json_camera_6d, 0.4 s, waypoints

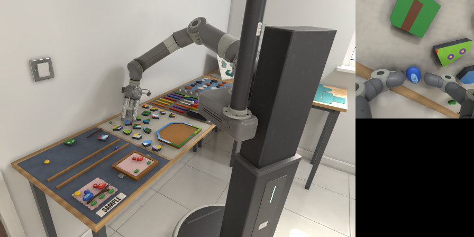R -283 -30 1362, -21 92 33, 11 36 -93, 30, tips 0 -28 158, 30 125 157, 0 25 161, -30 125 157. Base. Camera 1414, 4 -89 -45
{"arm": {"position": [-0.283, -0.030, 1.362], "rotation": [0.972, 0.153, 0.178, 0.113, 0.361, -0.926], "gripper": 0.030, "thumb": [0.000, -0.028, 0.158], "index": [0.030, 0.125, 0.157], "middle": [0.000, 0.025, 0.161], "ring": [-0.030, 0.125, 0.157]}, "base": [0.000, 0.000, 0.000]}

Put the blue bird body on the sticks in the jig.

{"arm": {"position": [-0.283, -0.030, 1.362], "rotation": [0.972, 0.153, 0.178, 0.113, 0.362, -0.926], "gripper": 0.014, "thumb": [0.000, -0.022, 0.158], "index": [0.030, 0.125, 0.157], "middle": [0.000, 0.016, 0.161], "ring": [-0.030, 0.125, 0.157]}, "base": [0.000, 0.000, 0.000]}
